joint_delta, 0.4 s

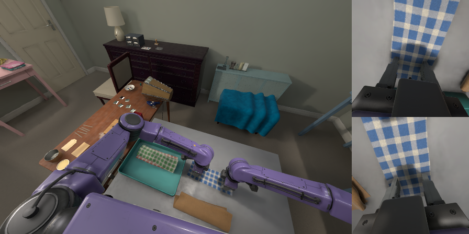R joints 72 60 70 125 -97 -80 16, 340 -206 16, 0 -1 -100, 98 -18 0, 50. L joints 78 7 67 94 -82 -80 13, 370 -51 15, 0 0 -100, -98 19 0, 49. Torso joints 776. Base. Camera 126 18 730, 64 15 -75, 23 -97 0

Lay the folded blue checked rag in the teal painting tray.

R498498499496498503498493 L496498498493498504496493 B500500500
